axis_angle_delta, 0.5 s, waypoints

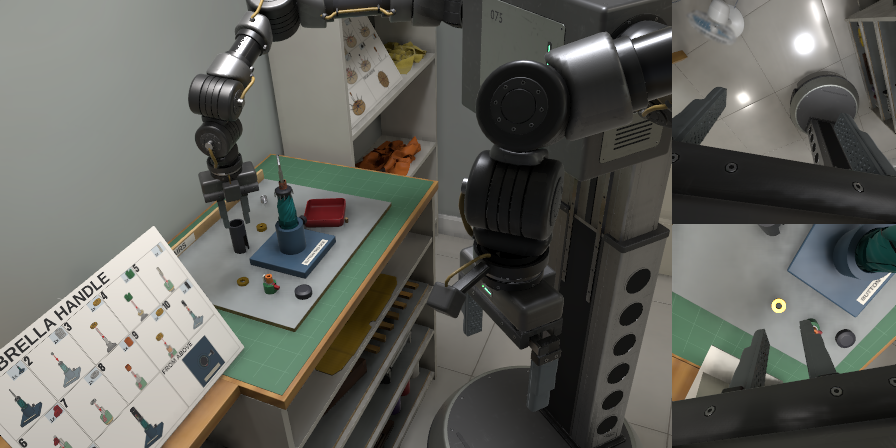R 597 -303 176, 0 -8 -100, -100 7 -1, 32. L 454 442 382, 0 0 -100, 0 -100 0, 110. Base. Camera 757 845 902, -26 -79 -56, -92 37 -10

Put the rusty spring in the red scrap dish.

right position: -9.5 -3.0 13.8; rotation: -0.98 0.18 -0.04 6.2
left position: 0.0 0.0 0.0; rotation: 0.41 -0.91 -0.01 0.1
base: 0.0 0.0 0.0
